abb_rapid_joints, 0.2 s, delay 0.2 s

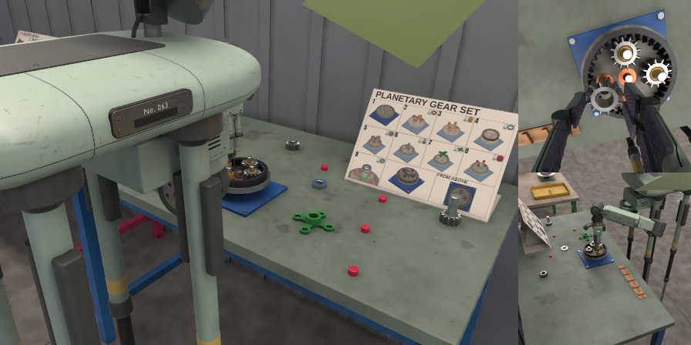R joints -96 105 63 125 62 102 -21, 524 168 142, 0 0 -100, -26 -97 0, 48. Torso joints 620. Base. Camera -328 -575 600, 72 54 -44, 60 -80 1
MoveAbsJ [-95.7,104.9,63.4,124.8,62.1,102.2,-20.5], vmax, fine, tool0;
g_MoveTo 48.1;
Set_torso [620.2];
Set_base [0.0,0.0,0.0];

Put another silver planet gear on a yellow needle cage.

MoveAbsJ [-95.8,104.2,64.3,125.6,63.1,101.6,-20.3], vmax, fine, tool0;
g_MoveTo 36.3;
Set_base [-0.1,0.1,0.0];
